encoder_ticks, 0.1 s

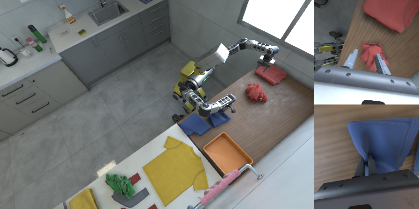R joints 113 25 -114 109 -74 82 91, 383 -104 24, -4 -17 -98, -24 -96 17, 10. L joints 124 61 -100 85 105 -111 -64, 435 376 202, 0 0 -100, 100 1 0, 51. Torso joints 241. Base. Camera 507 -866 1345, -43 29 -86, 73 67 -14
3334,2332,756,3283,1209,2975,3079,10,3459,2744,911,3017,3242,787,1318,51,241,0,0,2048

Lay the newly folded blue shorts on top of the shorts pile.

3344,2337,763,3283,1221,2986,3073,5,3459,2744,911,3017,3242,787,1317,51,241,0,0,2048
